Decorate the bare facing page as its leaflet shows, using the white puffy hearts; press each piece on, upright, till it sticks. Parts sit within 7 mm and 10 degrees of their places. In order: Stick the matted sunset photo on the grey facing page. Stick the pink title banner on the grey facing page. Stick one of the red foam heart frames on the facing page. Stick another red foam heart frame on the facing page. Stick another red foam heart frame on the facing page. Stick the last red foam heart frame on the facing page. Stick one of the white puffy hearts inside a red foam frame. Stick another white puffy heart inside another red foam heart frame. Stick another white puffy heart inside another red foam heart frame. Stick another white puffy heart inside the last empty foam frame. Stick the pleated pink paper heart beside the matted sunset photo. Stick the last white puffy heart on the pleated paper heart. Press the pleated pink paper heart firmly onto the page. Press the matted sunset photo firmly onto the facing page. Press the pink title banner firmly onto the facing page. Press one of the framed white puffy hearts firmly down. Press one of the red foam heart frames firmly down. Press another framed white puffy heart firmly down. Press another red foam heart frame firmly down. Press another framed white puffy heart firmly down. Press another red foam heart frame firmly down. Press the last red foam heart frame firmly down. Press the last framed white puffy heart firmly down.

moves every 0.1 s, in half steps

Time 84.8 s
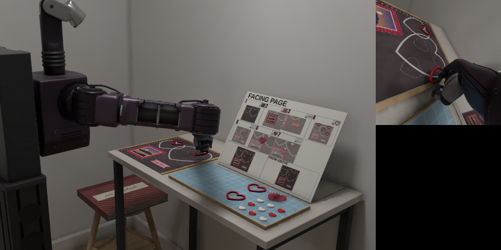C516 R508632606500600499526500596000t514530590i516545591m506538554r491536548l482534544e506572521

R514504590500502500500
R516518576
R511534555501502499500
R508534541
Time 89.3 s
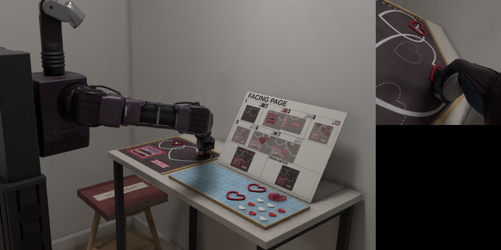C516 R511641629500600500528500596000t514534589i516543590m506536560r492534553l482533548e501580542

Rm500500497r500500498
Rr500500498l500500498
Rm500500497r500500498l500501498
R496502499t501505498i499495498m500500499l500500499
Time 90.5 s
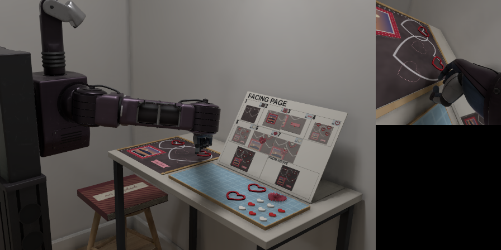C516 R507630606501600500527500596009t515524591i515555591m506536562r492534555l482532550e506572520

R507498391e497486393
R521500391499496501500
R530500393
R534500394
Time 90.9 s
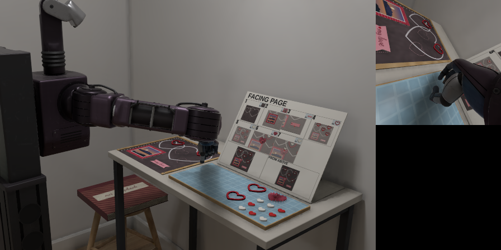C516 R512630583500600500525500597009t515524591i515555591m506536562r492534555l482532550e504570498

R538500396499498501500
R543500400
R545500400500498500500
R545498400499498499500
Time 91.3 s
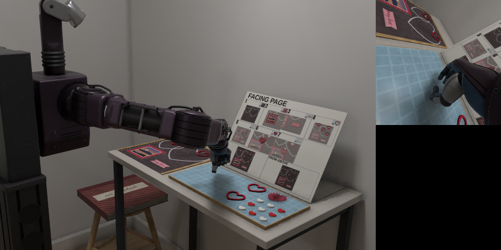C516 R521630562500600500524500597009t515524591i515555591m506536562r492534555l482532550e497568480

R544498398499498499500
R541500401
R538502401500498500500
R534504409
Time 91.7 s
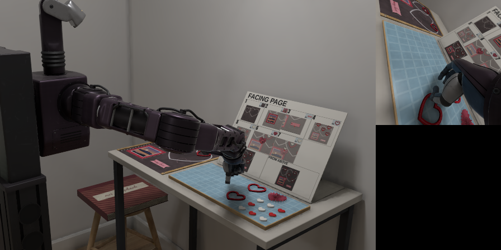C516 R529630543500600500523500597009t515524591i515555591m506536562r492534555l482532550e489567468

R529508420500498500500
R524510434
R517510447497498500500
R510506466
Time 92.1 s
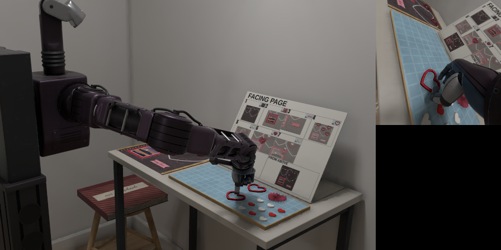C516 R534632529500600500522500598009t515524591i515555591m506536562r492534555l482532550e485566464

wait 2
R499500501
hold
R497500500
R489512500
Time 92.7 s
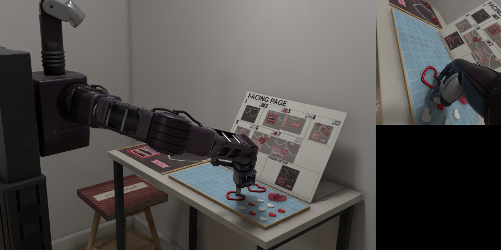C516 R535633527500600499522500598009t515524591i515555591m506536562r492534555l482532550e485566463

R482522499
R483524500
R492520500
R496514502
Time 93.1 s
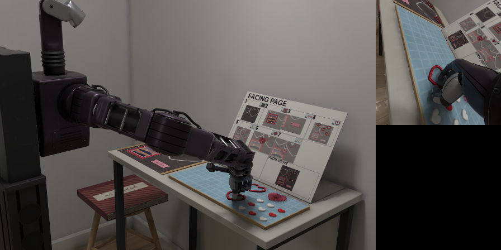C516 R532637526500600499522500598009t515524591i515555591m506536562r492534555l482532550e485566463

R499508501
R499502501
hold
hold
Rt500505500i501495500
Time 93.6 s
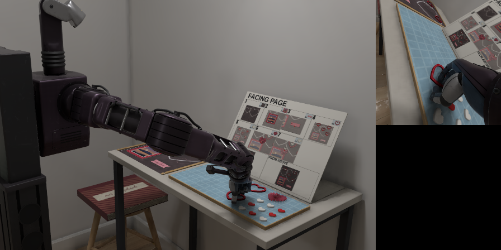C516 R532638526500600499522501598009t515524591i515555591m506536562r492534555l482532550e485566463

hold
hold
Ri500495500
Ri500495500
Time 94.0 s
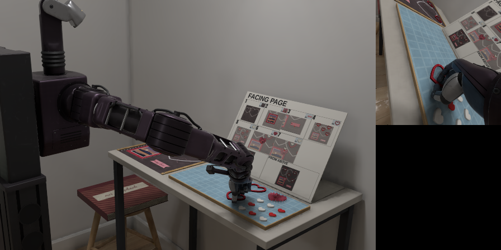C516 R532638526500600499522501598001t515529591i515549591m506536562r492534555l482532550e485566463

Rt500496500
Rt500498500i500499500
Rt500502498i500498498m500500499r500500499l501501499
Rt500504498i501497498m500500497r500500497l501500498
Rt500505498i501496497l501500498
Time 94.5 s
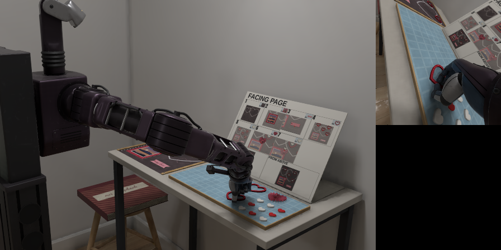C516 R532638526500600499522501598000t515529589i516546591m506536561r492534554l482533549e485566463

Rm500500497l500500498
Ri500497499m500500497r500500498l500500498
R497498503r500500498
R497494503m500500497r500500498l501500498
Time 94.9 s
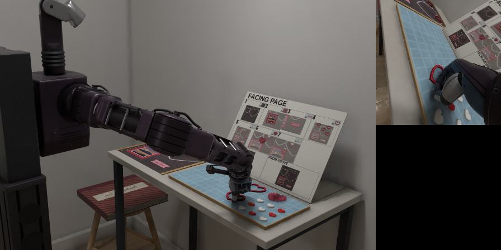C516 R532638526500600499522501598000t515530589i516545591m506536557r492534551l482533547e485566463

R499488501t501503499r500500498
R499484501i501497499l500501498
R499480501m500501499r500501498
R499476501
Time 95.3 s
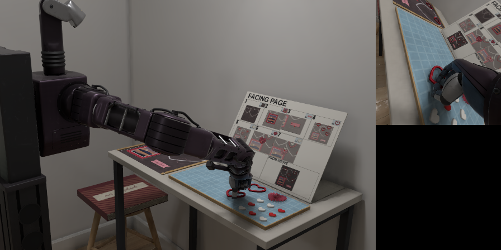C516 R532635526500600499522501598000t515530590i516545591m506537555r492534549l482534545e484566462

R499480501t500504499i500496498l500501499
hold
hold
hold
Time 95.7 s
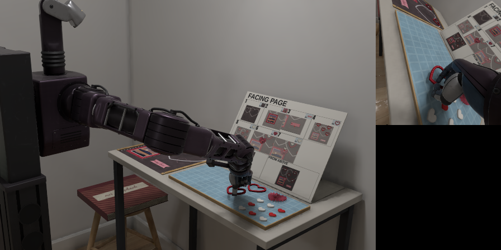C516 R532633526500600499522501598000t515530590i516545591m506537555r492535548l482535544e484565462

hold
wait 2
R500498503
hold
hold
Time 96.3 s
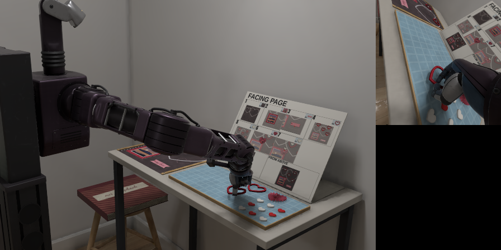C516 R532633526500600499522501598000t515530590i516545591m506537555r492535548l482535544e484566462

hold
R493498516
R487496531
R479496549
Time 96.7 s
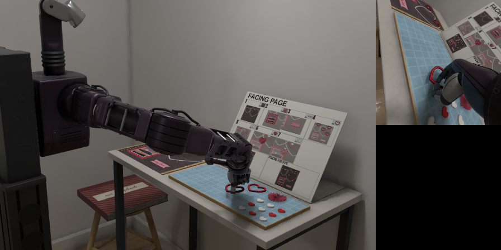C516 R531633530500600499522501598000t515530590i516545591m506537555r492535548l482535544e485566463

R475494562
R469496576
R464496587
R460498594503500500500
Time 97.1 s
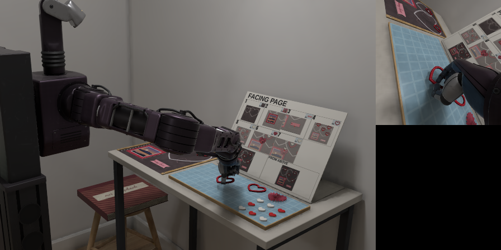C516 R525632547500600499522501598000t515530590i516545591m506537554r492535548l482535544e489567468

R460498597e538506550
R459498599e540504560
R460496597e540502568
R460498597
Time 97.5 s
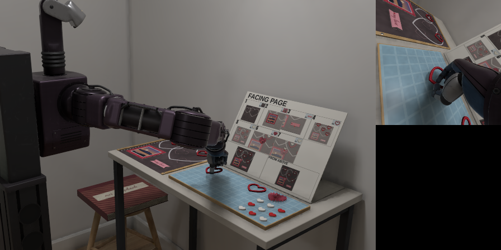C516 R517632567500600500522500598000t515530590i516545591m506537554r492535548l482535544e497568480

R459498599
R460500597
R460498597
R460498597
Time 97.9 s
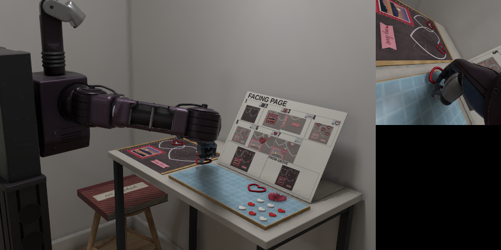C516 R510632585500600500522500598000t515530590i516544591m506537554r492535548l482535544e504570497

R459498596t501505498r500501500
R459498596
R460498597
R462500596e497506599
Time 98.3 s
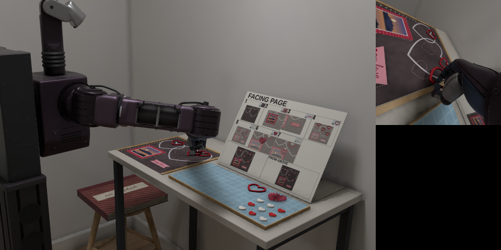C516 R501632607500600500522500598000t515531590i516545591m506537554r492535548l482535544e506573517

R459502596e491504599
R460508594
R461516590
R467520579
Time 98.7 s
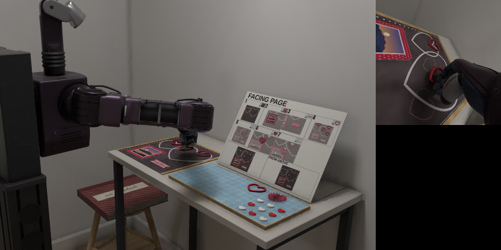C516 R494634625500600500522500598000t515531590i516545591m506537554r492535548l482535544e503576537

R472522564
R480522547
R485522533
R492518517
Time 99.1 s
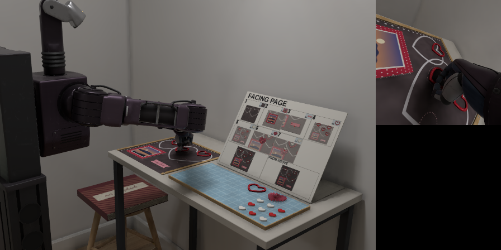C516 R490639636500600500522500598000t515531590i516545591m506537554r492535548l482535544e499580548

R494514506
R497510500
R499508499
hold
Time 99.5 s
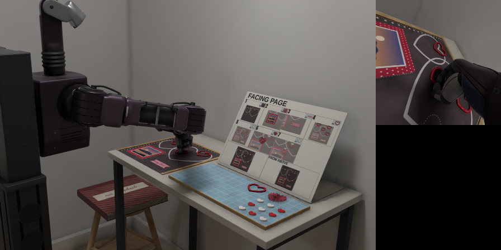C516 R490641636500600500522500598000t515531590i516545591m506537554r492535548l482535544e498581549

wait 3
Rt500503498i500497499
Rt500501500i500499500
Rt500499500i500501500
R497498500t500496500i500503500
Rt500494501i499506500
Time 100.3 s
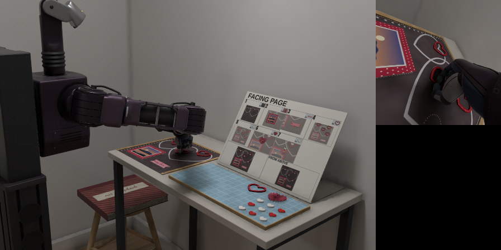C516 R490641636500600500522500598000t515529590i516546592m506537555r492535548l482535544e498581549

Rt500496500i499507500m500499503r500499502l500499502
Rm500500505r500498503l501498503
Rm500499506r500499506l500499505
Rm499500505
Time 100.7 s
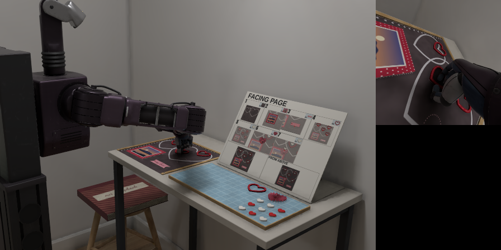C516 R490641636500600500522500598006t515526590i515552592m506536560r492534553l482533548e498581549

hold
R497496500r500500502l500500501
R497492500m500500501l500500501
R497488500
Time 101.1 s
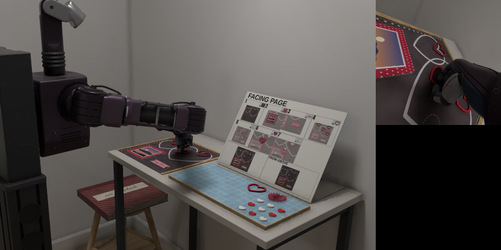C516 R490640636500600500522500598006t515526590i515553592m505536562r492534555l482533549e498581549

R497486500
R497486500
hold
hold
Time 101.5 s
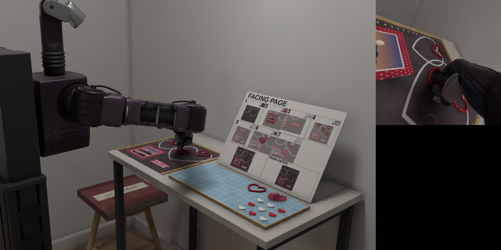C516 R490638636500600500522500598006t515526590i515553592m505536562r492534556l482533550e498580548

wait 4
R496498499
hold
hold
hold
R499502499t500504500i501495500
R499504499
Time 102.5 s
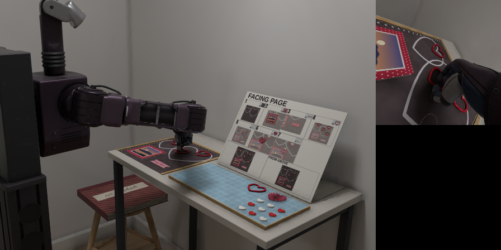C516 R489638636500600500522500598005t515526590i515552592m505536562r492534556l482533550e498580548

R497504500t500504500i501495500
R497504500t500503500i500495500
R497504500i500495500
R497506500t500502500i500495499e499496504
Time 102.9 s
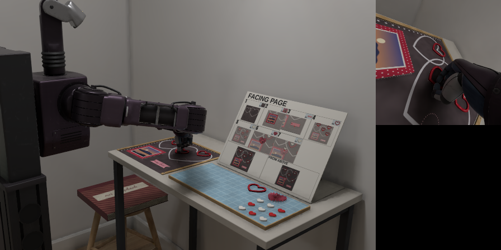C516 R490639636500600500522500598000t515531590i516546592m505536562r492534556l482533550e498581548

R497506500t500503500
R497508500t500504500
R497508500t500504500i500499500
R497508500t500504500
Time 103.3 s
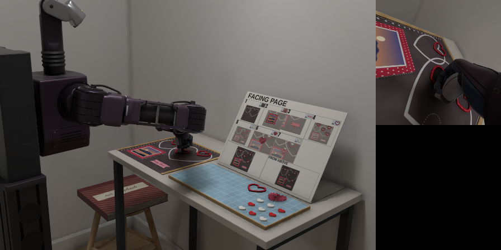C516 R490641636500600501522499598000t515534590i516543591m505536562r492534556l482533550e498580549

Rt500502499i500497499r500500499
Rt501505497i501494497m500500498r500500497l501500498
Rt501507495i501492495m500500497
Rt501507496
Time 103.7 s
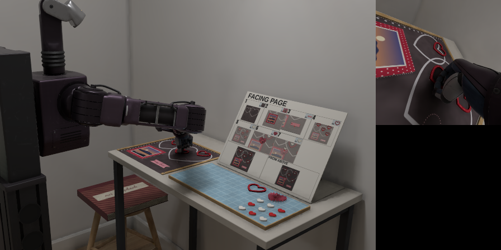C516 R490641636500600501522499598000t515534590i516543590m505536561r492534553l482533548e498580549

Ri501493496m500500497r500500498l500500498
Rm500500497r500500498
Ri499494497r500500498l500500498
R499498499t501505497i499495497
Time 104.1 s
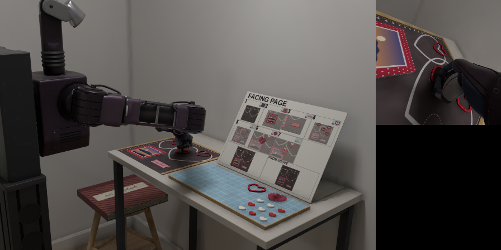C516 R489641636500600501522499598000t514534589i518542590m505536557r492534551l482533547e498581549

R500486497t501499499i499501499m500500502r500500501l500500501
R504470490t500492502i496510501m500500505r499500504
R511458477t500489503i495514502m500500505
R523458456t500491501l500500501
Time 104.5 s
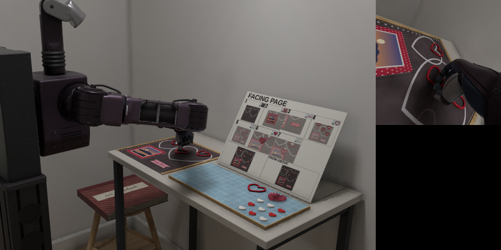C516 R490637634500600501522499598000t515531590i517547590m505536560r492534553l482533547e500578546

R534466438r500500502l500500501
R545474424l500500501
R547484415l500500501e523478412
R549492411l500500501
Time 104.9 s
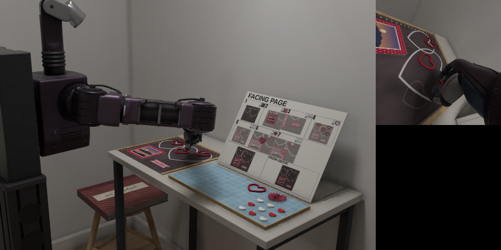C516 R500631618500600501522499598009t515524590i515555592m505536562r492534556l482533549e505573530

R551494411
R556498409
R557498411l501500501
R558500412
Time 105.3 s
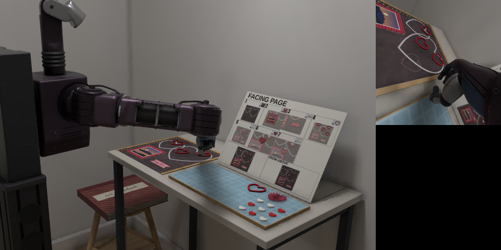C516 R511630600500600501522499598009t515524590i515555592m505536562r492534556l482533549e506572511

R560500414
R561500415e488488431
R560500416
R560498416
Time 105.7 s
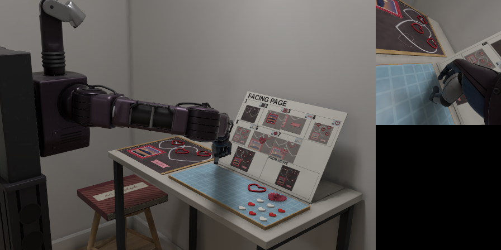C516 R524630581500600501522499598009t515524590i515555592m505536562r492534556l482533550e504570496

R561498415
R563498413
R563500413
R561500418
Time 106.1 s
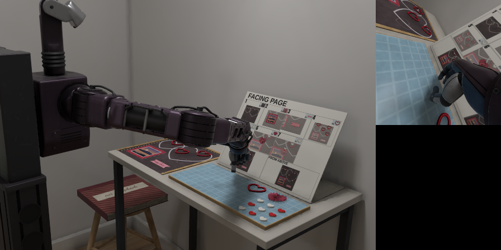C516 R538630563500600501522499598009t515524590i515555592m505536562r492534556l482533550e500570486

R559502421
R555504425
R546508434
R537510447
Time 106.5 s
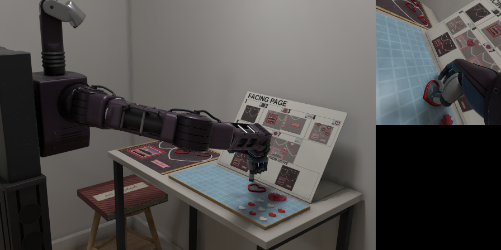C516 R549631548500600501522499598009t515524590i515555592m505536562r492534556l482533550e498571482

R529508458
R518506473e504498504
R508502488
hold
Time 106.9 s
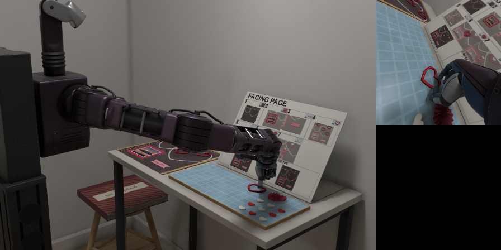C516 R554632541500600501522499598009t515524590i515555592m505536562r492534556l482533550e498571482

hold
hold
R486512500
R477524501
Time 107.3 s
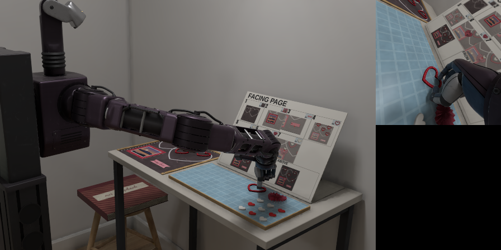C516 R553633541500600501522499598009t515524590i515555592m505536562r492534556l482533550e498571482

R482526499
R489520500499500499500
R493514502
hold
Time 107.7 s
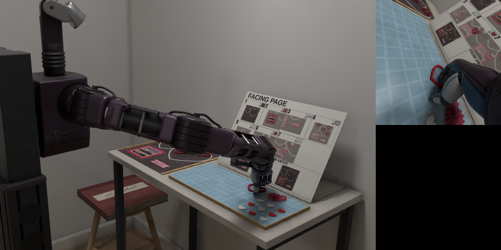C516 R551638541500600500522500598009t515524590i515555592m505536562r492534556l482533550e497572481

R499502501
hold
hold
Rt500505500i500495500
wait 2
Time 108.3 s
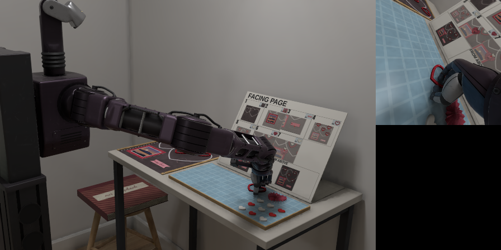C516 R551638541501600500522500598006t515526590i515553592m505536562r492534556l482533550e498572481

Ri501495500
Ri501495500
Rt500501500
Rt500496500i500495500
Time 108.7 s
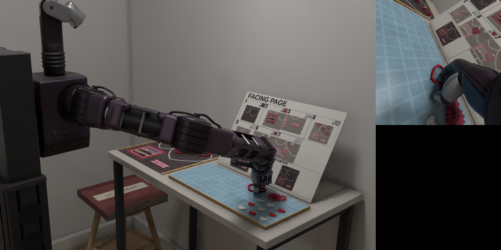C516 R551638541500600500522500598000t515529590i516546592m505536562r492534556l482533550e498572481

Rt500499500i500499500
Rt500502499i500498499m500500499r500500498l500500499
Rt501505498i501497497m500500497r500500497l500500498
Rt501505499i501496498
Rt500504499m500500497r500500497l500500498
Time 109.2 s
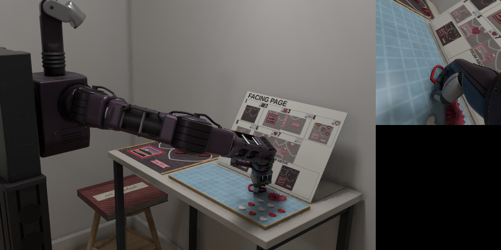C516 R551639541500600500522500598000t515530589i516545591m505536560r492534553l482533548e498572481

R497498500m500500497l500500498
R497496500i500496498r500500498
R497492500m500500497r500500498l501501498
R499484501r500500498
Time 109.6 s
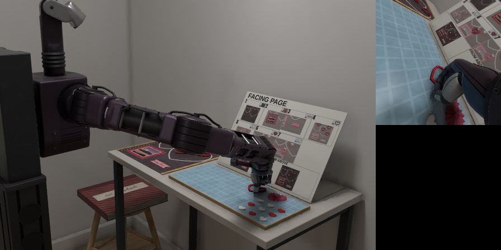C516 R551638541500600500522500598000t515530590i516545591m505536557r492533551l482533546e497572481

R499480501
R499478501i501496498m500501499r500501498l500500498
R497478500
R497484500
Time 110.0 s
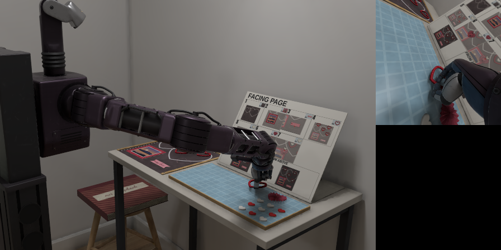C516 R551634541500600500522500598000t515530590i516545591m505537555r492534549l482534544e497571480

hold
hold
Rt501504498r500501499
hold
